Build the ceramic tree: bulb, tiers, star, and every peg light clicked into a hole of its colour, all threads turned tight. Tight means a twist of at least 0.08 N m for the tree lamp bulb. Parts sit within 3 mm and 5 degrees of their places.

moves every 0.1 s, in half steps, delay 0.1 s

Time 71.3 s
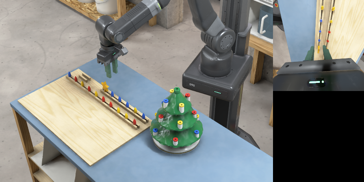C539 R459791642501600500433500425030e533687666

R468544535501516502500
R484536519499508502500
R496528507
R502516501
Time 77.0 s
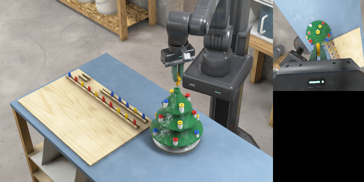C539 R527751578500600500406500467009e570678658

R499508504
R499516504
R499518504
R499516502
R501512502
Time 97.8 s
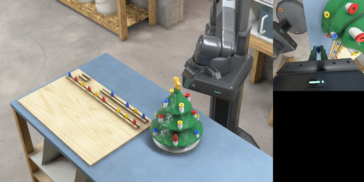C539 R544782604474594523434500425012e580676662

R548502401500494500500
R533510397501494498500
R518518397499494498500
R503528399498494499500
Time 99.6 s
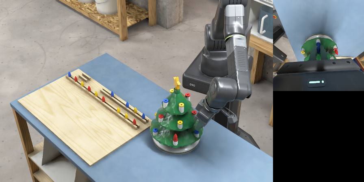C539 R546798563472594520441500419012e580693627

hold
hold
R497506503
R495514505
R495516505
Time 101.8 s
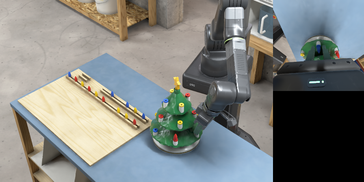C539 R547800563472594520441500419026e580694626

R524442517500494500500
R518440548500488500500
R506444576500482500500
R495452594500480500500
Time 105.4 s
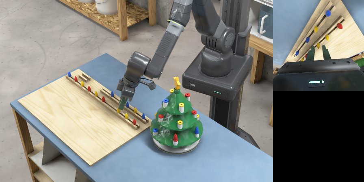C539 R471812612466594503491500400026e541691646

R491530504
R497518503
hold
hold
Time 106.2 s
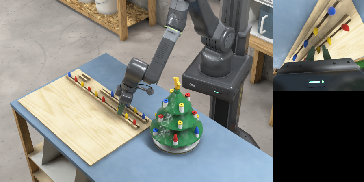C539 R469817612466594503491500400023e539693644

hold
hold
R502496501
R502482501
R504466501
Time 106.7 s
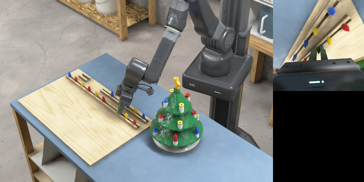C539 R469816612466594503491500400012e540692645

R516448500500498500500
R533434501500496500500
R558430500500492500500
R578432495500490500500
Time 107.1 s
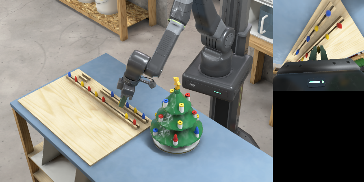C539 R474804612466594502494500400012e549685652

R591442492500488500500
R598452492501486498500
R602460491501484498500
R605466489500484500500
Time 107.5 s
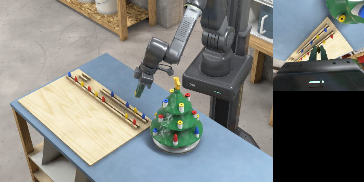C539 R494792610466594499504500400012e565677663

R605470488500484500500
R606474486501482498500
R607480482501482498500
R607484480501482498500
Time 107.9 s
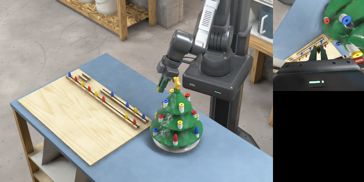C539 R518786607466594494517500401012e576674673

R606490475499482498500
R604498469499482498500
R597514456500482500500
R585530447500482500500
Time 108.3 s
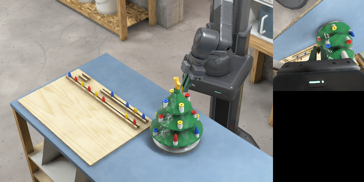C539 R541784601467594489530500405012e581673675

R557546443501486498500
R526554445499490498500
R499548460499494498500
R485532479
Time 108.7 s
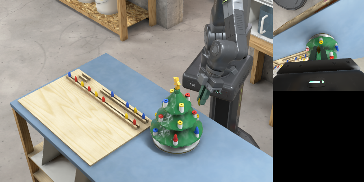C539 R551794589468594487539500408012e582676661

R488516492
hold
hold
hold
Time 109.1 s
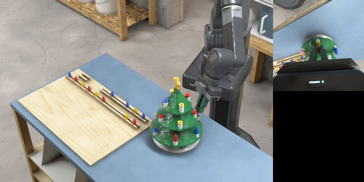C539 R549797587469594486540500408012e582677658

R499498502
hold
R497498503
hold
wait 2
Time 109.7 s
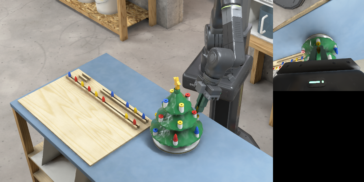C539 R549797587469594486540500408012e582677658

R498510501
R496518501
R496520501
R498516501
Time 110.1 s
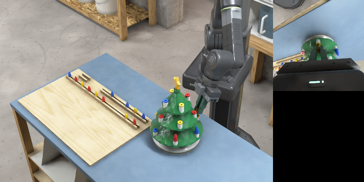C539 R548800587469594486540500408012e581678656

R498512501
R498514501
R496518501
R496518501
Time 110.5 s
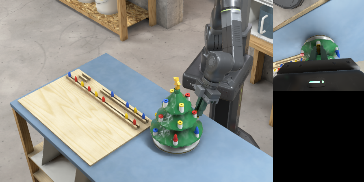C539 R548803587469594486540499408012e581679654

R496512501
hold
R496512501502500501500
hold
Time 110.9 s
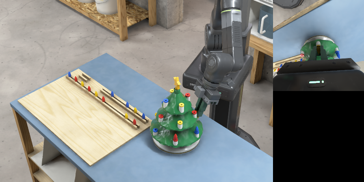C539 R548803587468594486540500408012e581679653

hold
R498506501498500506500
R499500502495500509514
R501500502498500508500
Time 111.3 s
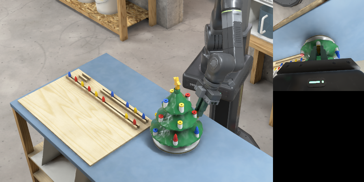C539 R548803587464592484540500408012e582679654

hold
R499500502500500500500
hold
hold
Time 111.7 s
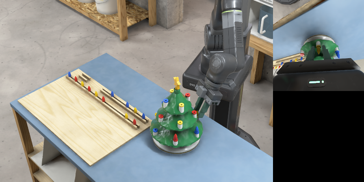C539 R548803587463592484540500408026e582679653

R501496502
R509484505
R516470511
R514454525501498498500
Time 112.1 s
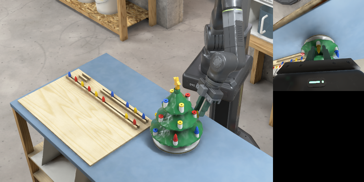C539 R550800588463592484540500408026e583678657

R502446538501496498500
R475448553501492496500
R448460562501488496500
R423480560502486499500
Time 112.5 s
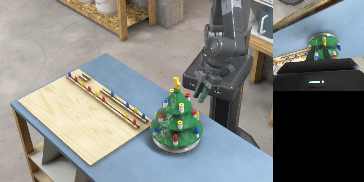C539 R545789599467593482546499411026e581673675

R411498552502484499500
R407508545502484499500
R403514542500484500500
R402518539500484500500
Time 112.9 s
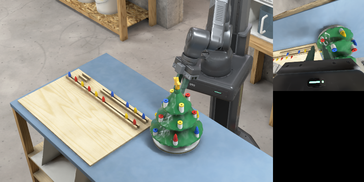C539 R525790609470593479556499417026e577673679

R402518539502484501500
R403520537502484501500
R401522535502484501500
R399522534502484501500
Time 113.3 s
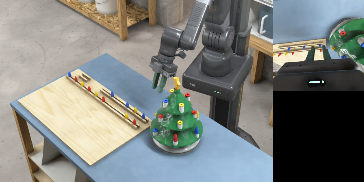C539 R503794618474594476566500425026e568674674

R401522535502484501500
R401522535502486501500
R401522535500486500500
R403524535500484500500
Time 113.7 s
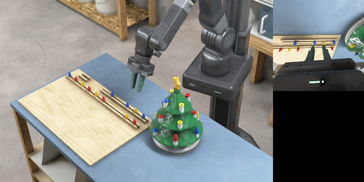C539 R481799625477594473575499434026e553678669

R406524534502484501500
R406524532501484502500
R410522531501484502500
R429520524500488500500
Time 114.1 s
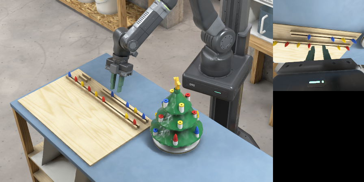C539 R460805632481594472583500444026e536685667

R452518516500492500500
R473516507
R490514499
hold
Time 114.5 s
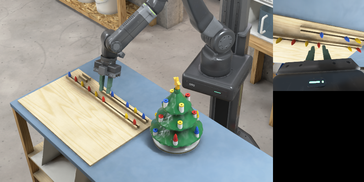C539 R452809634482594471585500447026e529689666

R502500499
hold
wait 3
R506498500
hold
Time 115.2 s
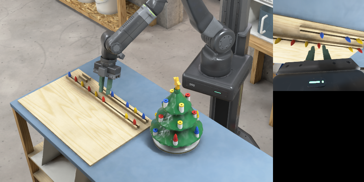C539 R453809634482594471584500446026e529689666

R504498499
hold
hold
R499512496
R498528493
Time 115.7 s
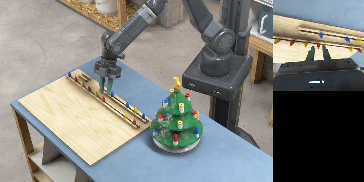C539 R453810634482594471584500446026e528690665

R496534491500498500500
R496530491
R499516496
hold
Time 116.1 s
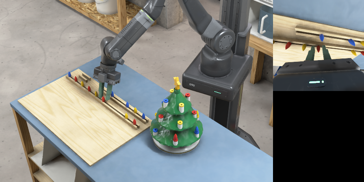C539 R452817632482594471585500447026e524693663

hold
R502498501500500500474
hold
hold
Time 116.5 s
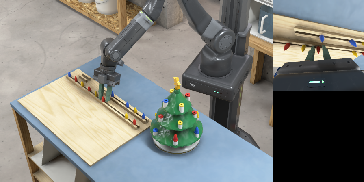C539 R451817632482594471585500447025e524693663

hold
hold
hold
R504488501
R502472501
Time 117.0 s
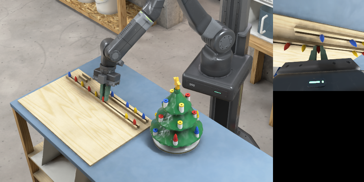C539 R451816632482594471585500447012e524693663

R513454497
R531438494500496500500
R555434488500492500500
R580444481500486500500
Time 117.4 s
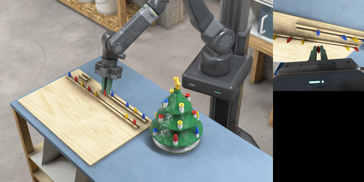C539 R460803629483594470587500451012e534686666

R596456477500484500500
R603464474500484500500
R604470475500482500500
R606476475500482500500
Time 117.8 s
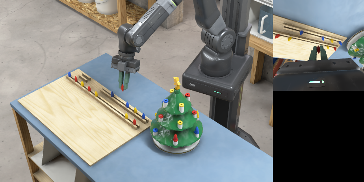C539 R479796624486594469592501461012e551678670

R606478475501484498500
R604480475501484498500
R603482474498482499500
R605484473498482499500
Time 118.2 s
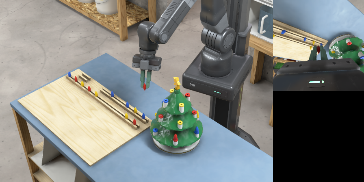C539 R502792619490594467596501473012e566674676

R605488467501482498500
R602496462501484498500
R589508454498486499500
R568522448498488499500
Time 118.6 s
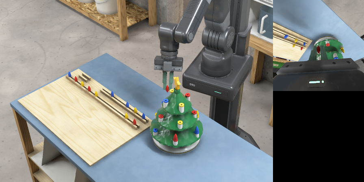C539 R526792609494594466599501486012e574673680

R541530449501492498500
R516532459501496498500
R501522475
R498508491
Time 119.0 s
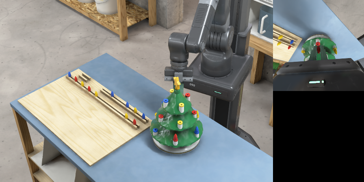C539 R530797602496594466599500489012e572674671

hold
hold
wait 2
R498500501
hold
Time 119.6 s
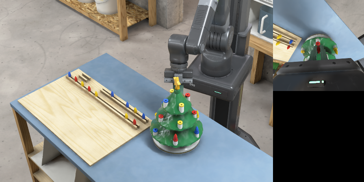C539 R530797602496594466599500489012e572674671

hold
hold
R499508498
R499518496
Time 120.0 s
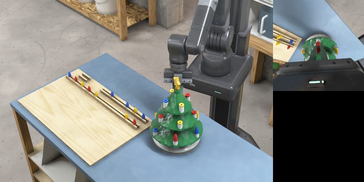C539 R529798601496594466599500489012e571674670

R499520498
R500516500
R500512500
R501512498
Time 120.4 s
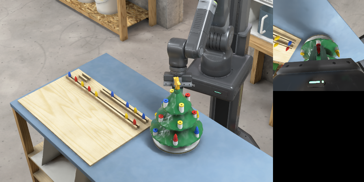C539 R529801601496594466599500489012e570675667

R499516498
R499518496
hold
hold
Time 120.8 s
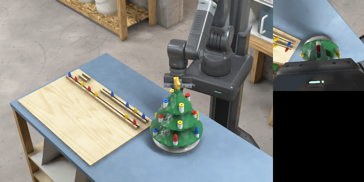C539 R529803601496594466599500489012e569676665

R501506498
R500500500500500500514
R499500502
hold
hold
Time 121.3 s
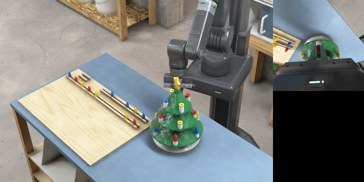C539 R529803601496594466599500489012e569676666

hold
hold
R501496502
R502486509
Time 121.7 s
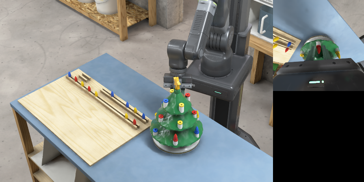C539 R529803601496594466599500489026e569676666

R501474519
R493458531500496500500
R480448542500490500500
R454452545500482500500
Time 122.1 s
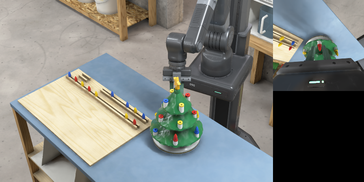C539 R527794607498594466600500493026e573673676

R429462545500474500500
R413478536500470500500
R409490529502468501500
R408508518502466501500
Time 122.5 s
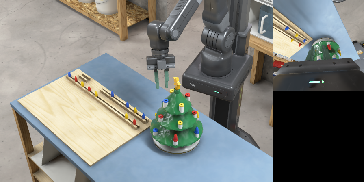C539 R509789616505594466599500515026e566674676

R408524510499466502500
R412540503499468502500
R419550498500470500500
R440562494500474500500
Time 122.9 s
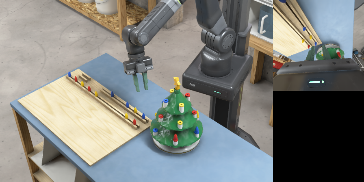C539 R490797616514594468592500539026e546681665

R460566489499482502500
R483554487501490502500
R498536491
R505516495
